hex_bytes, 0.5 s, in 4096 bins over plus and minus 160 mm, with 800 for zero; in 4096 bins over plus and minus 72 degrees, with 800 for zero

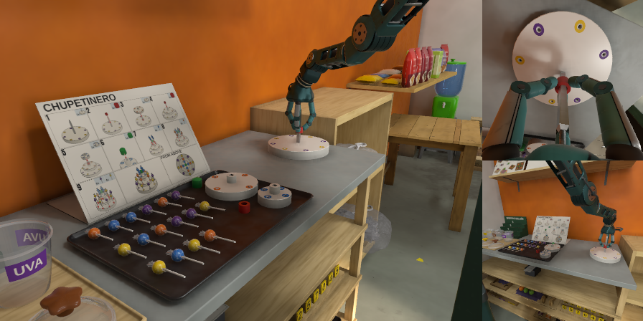R 206 327 1311, 0 100 0, 66 0 -75, 21, tips 0 -19 152, 17 10 152, -16 10 153. Base. Camera 1237, 0 33 94, 100 1 0

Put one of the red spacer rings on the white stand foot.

800800858800800800D3F80079A81C88884A83479286B838800800800
